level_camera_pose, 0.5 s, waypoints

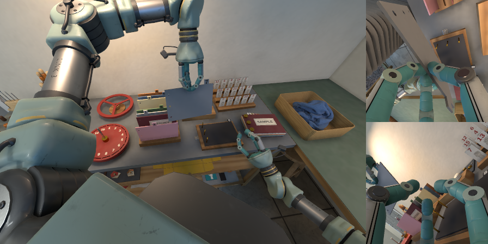R 275 502 372, -42 -31 85, -12 95 29, 26, tips 0 -21 147, 18 10 146, -18 11 146. L 26 308 444, 6 96 -27, -25 28 93, 0, tips 0 9 146, 5 -5 145, -5 -5 146. Base. Head 28 48. Camera 624, 0 75 66, 100 0 0
R569626343458469585488595529026t500500500i500500500m500500500 L507577361506596473475528593000t500500500i500500500m500500500 B500500500 E500500

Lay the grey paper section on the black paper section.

R549607341460427555466568565026i501500499 L521575357520573435466568565037t500472480i470520471m531520470
